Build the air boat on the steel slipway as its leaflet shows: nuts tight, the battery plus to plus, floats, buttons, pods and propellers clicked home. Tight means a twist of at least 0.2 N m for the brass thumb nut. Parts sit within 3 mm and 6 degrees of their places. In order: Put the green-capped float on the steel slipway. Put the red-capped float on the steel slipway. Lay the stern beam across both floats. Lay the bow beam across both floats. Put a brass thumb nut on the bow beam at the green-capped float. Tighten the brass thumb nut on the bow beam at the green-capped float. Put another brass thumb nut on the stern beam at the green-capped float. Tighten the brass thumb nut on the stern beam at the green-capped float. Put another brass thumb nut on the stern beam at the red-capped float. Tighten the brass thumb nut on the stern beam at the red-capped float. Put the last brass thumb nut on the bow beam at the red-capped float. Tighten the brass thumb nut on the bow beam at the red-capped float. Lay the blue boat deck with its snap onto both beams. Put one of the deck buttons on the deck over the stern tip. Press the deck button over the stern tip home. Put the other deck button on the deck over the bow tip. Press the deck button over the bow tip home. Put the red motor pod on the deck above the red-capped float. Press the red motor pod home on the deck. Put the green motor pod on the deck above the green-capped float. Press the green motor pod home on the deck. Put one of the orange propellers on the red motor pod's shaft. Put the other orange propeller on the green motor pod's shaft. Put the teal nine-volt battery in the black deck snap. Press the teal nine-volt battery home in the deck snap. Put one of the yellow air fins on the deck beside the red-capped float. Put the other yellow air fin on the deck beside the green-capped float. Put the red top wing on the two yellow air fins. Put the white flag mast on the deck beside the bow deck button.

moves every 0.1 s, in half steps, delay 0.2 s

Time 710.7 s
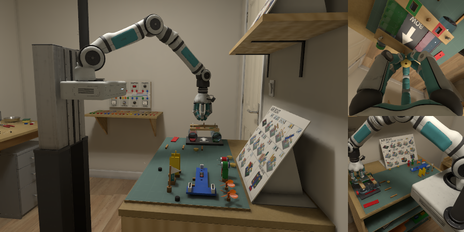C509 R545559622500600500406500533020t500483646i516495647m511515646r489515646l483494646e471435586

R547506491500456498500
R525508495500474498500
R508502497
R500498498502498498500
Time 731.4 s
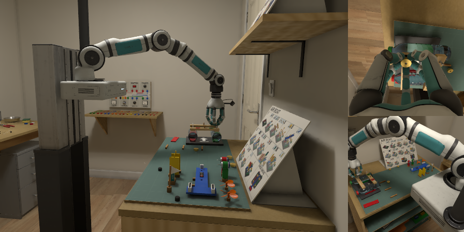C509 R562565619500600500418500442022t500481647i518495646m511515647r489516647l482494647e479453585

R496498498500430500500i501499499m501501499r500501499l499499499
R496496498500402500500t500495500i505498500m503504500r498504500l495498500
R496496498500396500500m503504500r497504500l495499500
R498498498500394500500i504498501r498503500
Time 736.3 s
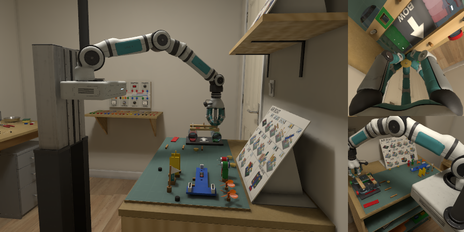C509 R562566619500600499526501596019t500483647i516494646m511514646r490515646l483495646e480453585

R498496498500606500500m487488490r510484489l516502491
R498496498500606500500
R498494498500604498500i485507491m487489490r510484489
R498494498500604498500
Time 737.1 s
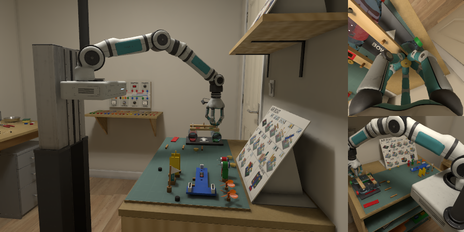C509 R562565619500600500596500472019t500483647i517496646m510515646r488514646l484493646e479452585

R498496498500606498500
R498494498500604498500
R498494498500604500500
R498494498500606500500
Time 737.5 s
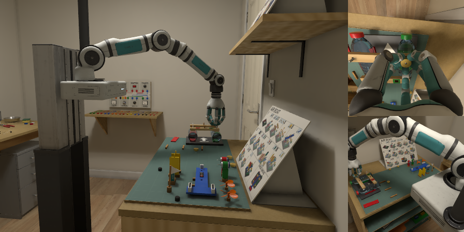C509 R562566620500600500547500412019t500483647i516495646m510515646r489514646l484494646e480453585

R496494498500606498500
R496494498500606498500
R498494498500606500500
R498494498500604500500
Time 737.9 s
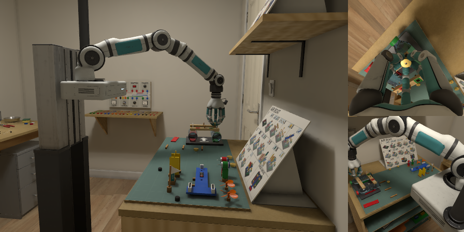C509 R562566619500600500470500405019t500483647i516494646m511514646r490514646l483494646e479452585

R496494498500578500500
R496496498500536500500
hold
hold
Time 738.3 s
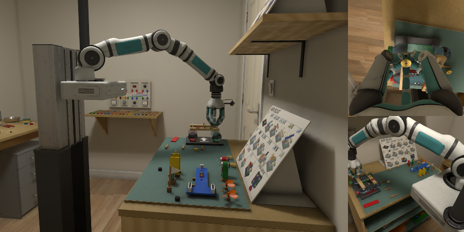C509 R562566619500600500419500442019t500483647i516494646m511514646r490515646l483495646e479452585

hold
hold
R496494498
Rm487488490
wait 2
Rt500510495i489504494m491492494r508489493l511502495
Rt500503498i497501498m497497498r502497498l503501498
Rt500499500i501500500m501500500r500501500l499500500
R496494498500494500500m500501500
R496494498500456500500t500500499m500501500r500501500
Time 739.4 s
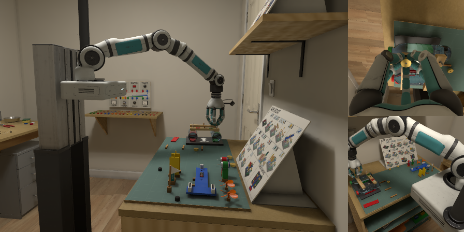C509 R562565619500600500418500442020t500482647i516494646m511514646r489515647l483495646e479452585

R496496498500416500500t500500499i500500499l499500499
R496498498500400500500t500497499i502499499m502502499r498503499l497499499
R496498498500398500500t500494500i505498500m503504500r497504500l495498500
R496498498500396500500t500494500i505498500m503504500r497503500
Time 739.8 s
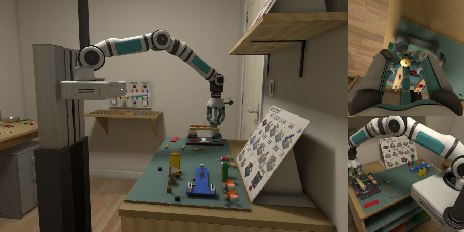C509 R562565619500600500441500419023t500480647i519494646m512516646r489516647l481494646e479452585

R498496500500396500500t500497500l498499501
R498498500500396500500t500501500i501500500
R498498498500396500500t500501500
R498498498500396500500
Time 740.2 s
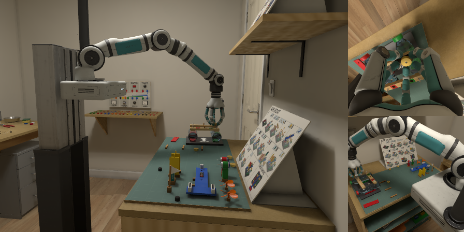C509 R562565619500600500514500401033t500474646i523492646m515519646r486519647l477492646e479452585

R498496498500396500500
R496496498500396500500
R496498498500396500500
R498498498500396500500
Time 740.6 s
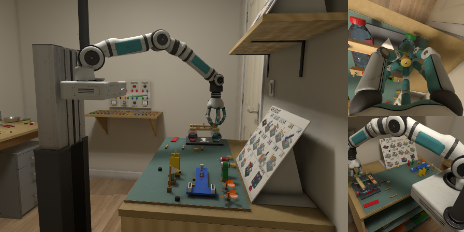C509 R562565619500600499580499440033t500475646i523492646m515520646r486520647l477492646e479452585

R498498498500396502500
R498496498500396502500
R498496498500396500500
R496498498500396500500
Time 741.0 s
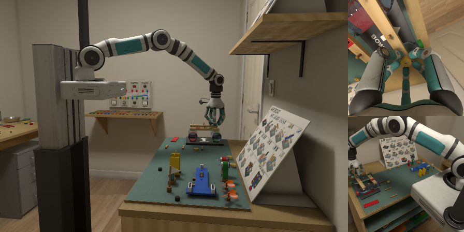C509 R562565619500600499599500515033t500475646i523492646m515520646r486520647l477492646e479452585

R496498498500396500500
R496498500500396500500
R498496500500396500500
R498496498500396500500
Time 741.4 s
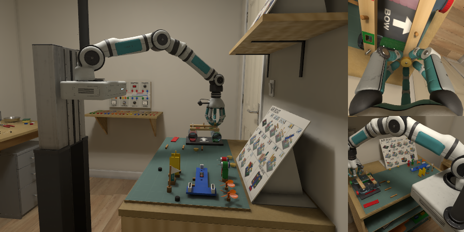C509 R562565619500600499559500580033t500475646i523492646m515520646r486520647l477492646e479452585

R498498498500396500500
R496498498500396500500
R496498498500396500500
R498496498500396500500
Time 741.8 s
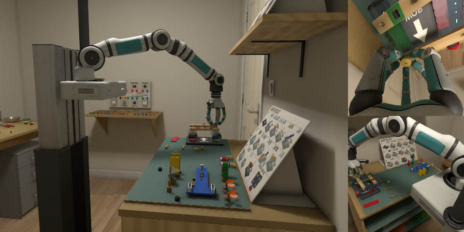C509 R562565619500600500485500599033t500475646i523492646m515520646r486520647l477492646e479452585

R498496498500396500500
R498498498500396500500
R496498498500404500500
R496496498500440500500
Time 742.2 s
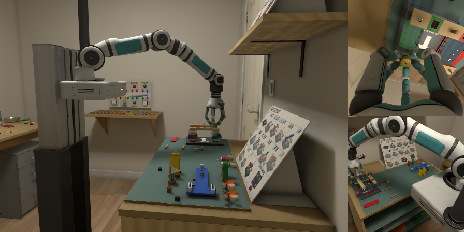C509 R562565619500600500419500559033t500475646i523492646m515520646r486520647l477492646e479452585

hold
hold
R498498500500500500500
hold
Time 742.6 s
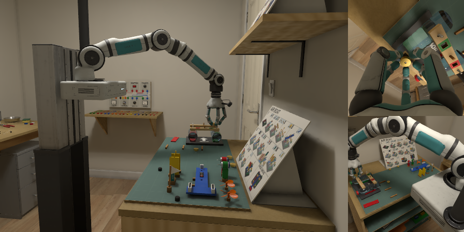C509 R562565619500600500401500517033t500475646i523492646m515520646r486520647l477492646e479452585

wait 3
Rt500503500i498501501m498498501r502497500l503501500
Rt500505500i495502501m496496501r503496500l504502500
Ri496501500m497497500r503496500l505502500
R496498498500508500500t500505500i494502500m496495500r503496500l505502500
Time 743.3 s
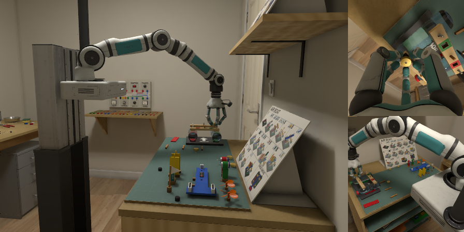C509 R562565619500600499401500517032t500476646i523493646m515520646r486519647l477493647e479452585

R496498498500542500500t500505500i495502500m497495500r503496500l505501500
R498498498500578500500t500502499i497501498m498497498r502497498l503501498
R498498498500594500500t500505497i491503495m495493495r505492495l509502495
R496498498500598498500t500510494i486505491m491489491r508487491l514504491
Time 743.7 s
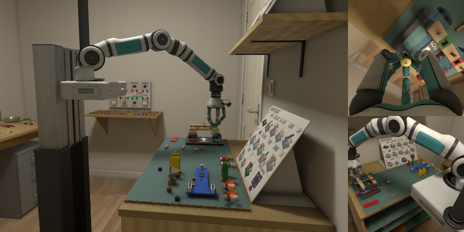C509 R562565619500600499405500530022t500481647i518494648m511515647r489515647l482495647e479452585

R496496498500598498500t500512493i483506489m490487490r510485489l517505490
R496496498500598500500
R498496498500600500500i484504490r509486490
R498494498500600500500i484504491
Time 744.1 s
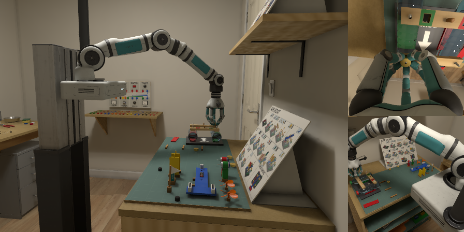C509 R562565619500600499448501586019t500482646i517495646m510514646r490514646l483495646e479452585

R496494498500598500500
R496494498500598498500
R496494498500598498500
R496494498500598500500
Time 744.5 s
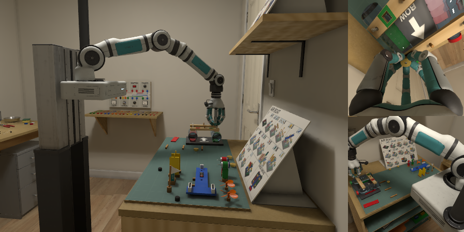C509 R562565619500600499520501598019t500482646i517495646m510514645r490514646l483495646e479453585

R496494498502598500500
R496494498502600500500
R496494498500600500500m492488492r508485490
R496494498500598500500
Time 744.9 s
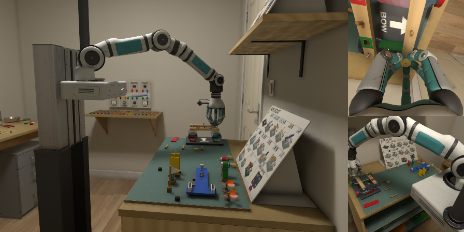C509 R562565619500600500581500559019t500482646i517495646m510514645r490515646l483495646e479452585

R496494498500598500500
R496494498500596500500
R496494498500582498500
R496494498500564498500m489489492r507484491l516503491
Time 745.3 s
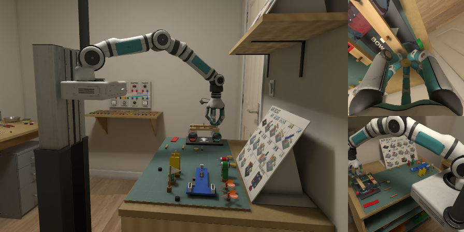C509 R562565619500600500599500488019t500482646i517495646m511514646r491515646l483496646e479452585

R496494500500556500500m487490492l516501491
R498494498500556500500i485508490l516499491
R498494498500556500500
R496494498500556500500i486509490m486491491r505483490l517498491
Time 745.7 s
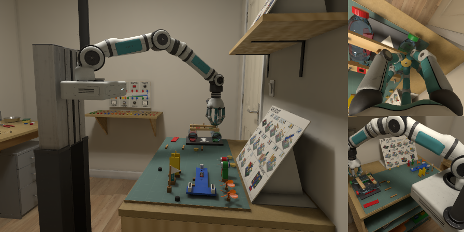C509 R562565619500600500580500439019t500482646i516492646m513513646r491515646l483498645e479452585

R496494498500556500500
R496494498500556498500i486510491m485492491l517497491
R496494498500556498500
R496494500500556500500i487512491m484493492r504483491l518495491
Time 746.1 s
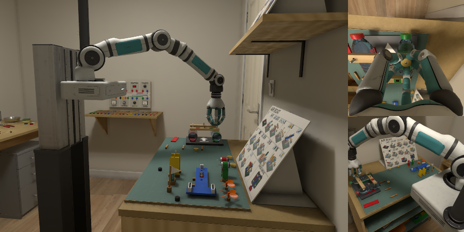C509 R562565619500600499548500412019t500482646i516492645m513512646r491515646l483498646e479452585

R498494500500558500500
R498494498500558500500i487514491m483493491l518494491
R498496498500556498500i487514490m487490491r503483491l518493491
R498496498500556498500
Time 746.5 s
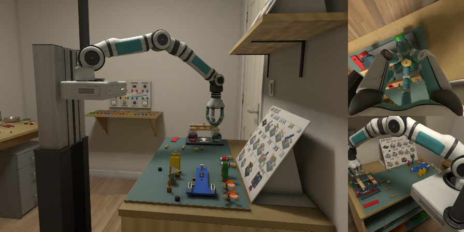C509 R562565619500600499508499400019t500482646i516491646m510515646r492514645l483498645e479452585

R498494498500558500500i487516490m489490492l518492491
R498496498500558500500
R498496498500558500500i488517490r502481490l515502491
R496496498500558500500m487489491r501480490l512507492
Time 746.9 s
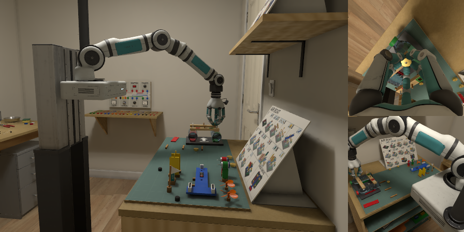C509 R562565619500600499467499406019t500482646i516491646m510515646r492515646l485491645e479452585

R494496499500558500500i488509492m488490492r501479490l511512492
R494496499500554498500i488503493r504480489l513512491
R496496498500534498500i487500493r506482489
Ri485501492m486490491r509486490
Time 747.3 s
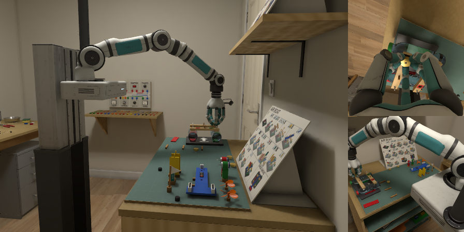C509 R562565619500600499431499427019t500483645i517502644m510514646r489514646l485490645e479453585

Ri485501492m485491491r511489491l514508491
hold
Rt500508496i488501495m490492494r509491494l511506494
Rt500503498i496500498m496498498r503497498l504502498
Rt500499500i500501500m500501500r499500500l499500500
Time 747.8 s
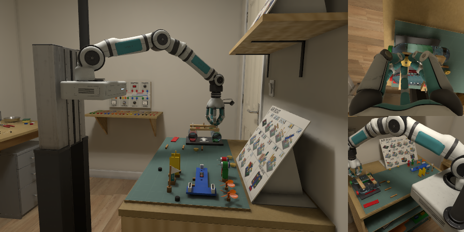C509 R562565619500600499422500438019t500483645i518498645m512514646r486511645l485492645e479452585

Ri500500499m500501500
Ri500500499r499500500
Rt500500499i501500499m500501499r499500499l500500499
Rt500497500i503499500m501503500r498502500l498500500
Rt500494500i506497501m503506500r498506500l494499500
Rt500493501i505496501r499507501l493500501
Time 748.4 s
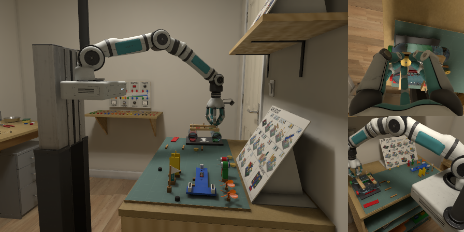C509 R562565619500600499421500438023t500480646i519498645m513515646r485512646l482491646e479452585

Rt500496501i503496501r501506501
Rr501504501l497501501
Ri500498500m500501500
hold
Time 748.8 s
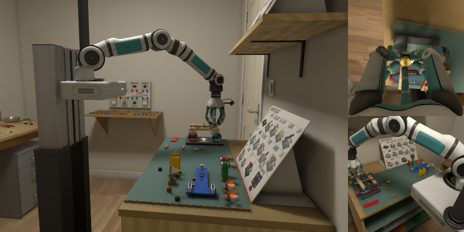C509 R562565619500600499421500438035t500474646i524494646m516520646r484518646l476491646e479452585

Rr500501500
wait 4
R498498500
hold
hold
hold
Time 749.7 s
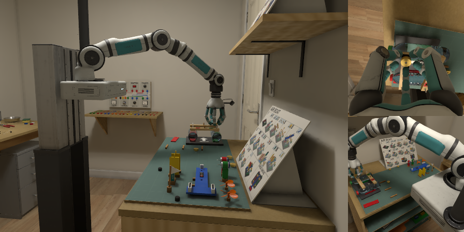C509 R562565619500600499421500438036t500474647i524492646m516521646r484521647l475492647e479452585

R496480498
R497462494500498500500
R488460481500486500500
R476470463500470500500
R462480438500450500500
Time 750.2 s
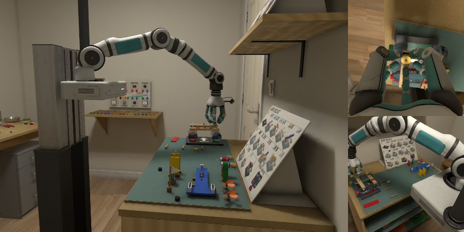C509 R562561619500600499422500438036t500474647i524492646m516521646r484521647l475492647e479450585

R451488416500434502500
R442494405500426502500
R440496401500422500500
R440500401500420500500
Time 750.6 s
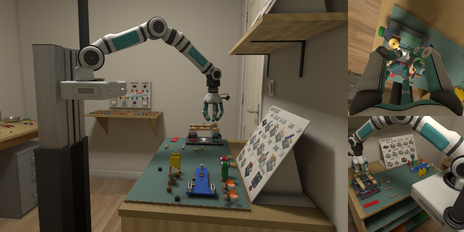C509 R555557607500600499448500415036t500474647i524492646m516521646r484521647l475492647e475436579

R440502401500418502500
R442508401500418502500
R442514403500422500500
R447528414498428500500
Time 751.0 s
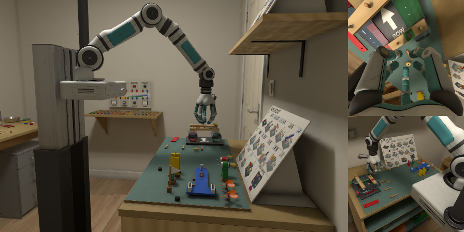C509 R542557586500600500505500400036t500474647i524492646m516521646r484521647l475492647e469424569

R457538429498438502500
R473542455500458502500
R486538478500476500500
R493524493498488500500
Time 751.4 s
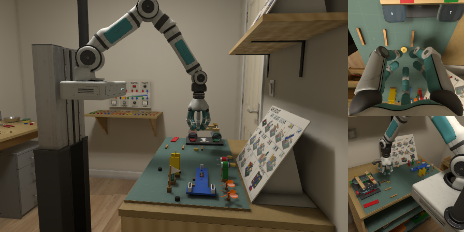C509 R531564567500600500556500417036t500474647i524492646m516521646r484521647l475492647e468421560

R496506498
hold
hold
R498524498502500500500
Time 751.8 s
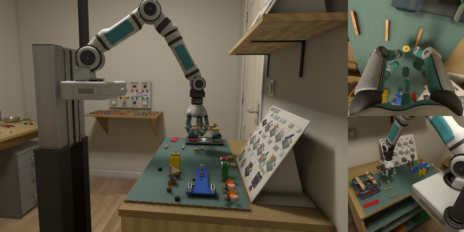C509 R529569565500600499565500424036t500474647i524492646m516521646r484521647l475492647e470423559

R500550498
R498558498
R498554500
R496548500
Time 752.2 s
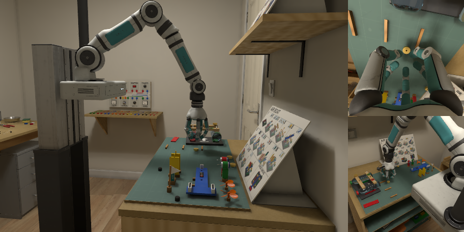C509 R529575565499600500565500424036t500474647i524492646m516521646r484521647l475492647e473427559

R498540498
R498532498
R498524498
R498512500
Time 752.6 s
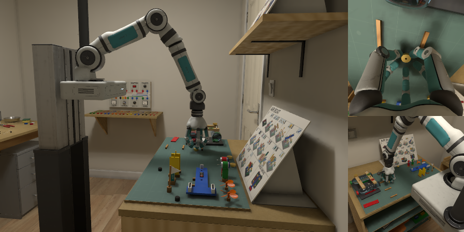C509 R529586565499600500565500424036t500474647i524492646m516521646r484521647l475492647e478435560

hold
hold
hold
Rt500502500i499500500m499499500r501499500l502501500
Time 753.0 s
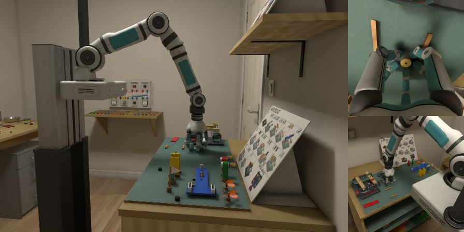C509 R529589565500600500565500424036t500474647i524492646m516521646r484521647l475492647e479438560

Rt500505500i496501500m497497500r503496500l505502500
Rt500505500l505502500
Rt500505500i496501501m497497501r503496500l506502500
R498498498t500505500i496501501m497496501r503496500l506502500
Rt500505500i495502500m497496500r503496500l506502500
Rt500506500i494502500m496495500r504496500l506502500
